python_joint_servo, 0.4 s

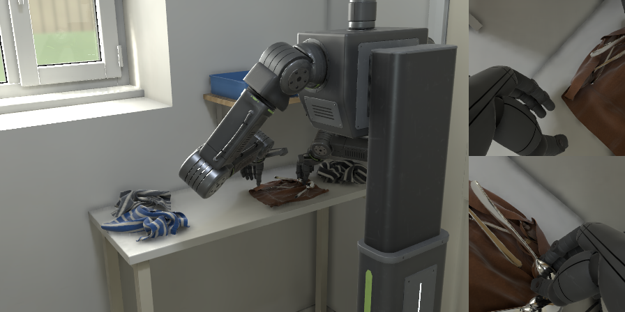R joints 1 22 -30 105 -12 -65 51, 468 -170 822, 9 -1 -100, 97 -20 9, 0, tips 14 32 104, 19 45 104, 5 42 105, -9 36 47, -18 35 43. L joints 21 36 -60 118 2 -60 55, 431 53 887, 14 -13 -98, -94 30 -17, 30, tips 13 -18 104, 18 -61 105, 3 -61 105, -11 -61 102, -23 -62 92. Torso joints 823. Base. Camera -828 902 1420, 82 -50 -29, -53 -85 -3
right.servo_j([0.025, 0.384, -0.521, 1.832, -0.202, -1.136, 0.884])
right.gripper.move(0.000)
right.move_thumb(0.014, 0.032, 0.104)
right.move_index(0.019, 0.045, 0.104)
right.move_middle(0.005, 0.042, 0.105)
right.move_ring(-0.009, 0.036, 0.047)
right.move_little(-0.018, 0.035, 0.043)
left.servo_j([0.358, 0.636, -1.052, 2.063, 0.031, -1.051, 0.967])
left.gripper.move(0.030)
left.move_thumb(0.013, -0.018, 0.104)
left.move_index(0.018, -0.061, 0.105)
left.move_middle(0.003, -0.061, 0.105)
left.move_ring(-0.011, -0.061, 0.102)
left.move_little(-0.023, -0.062, 0.092)
torso.move(0.823)
base.move(0.000, 0.000, 0.000)

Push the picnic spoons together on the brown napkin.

right.servo_j([-0.022, 0.407, -0.533, 1.877, -0.311, -1.032, 0.915])
right.move_thumb(0.014, 0.047, 0.098)
right.move_index(0.018, 0.041, 0.103)
right.move_middle(0.004, 0.034, 0.101)
right.move_ring(-0.009, 0.037, 0.047)
right.move_little(-0.018, 0.035, 0.044)
left.servo_j([0.358, 0.636, -1.053, 2.062, 0.031, -1.051, 0.967])
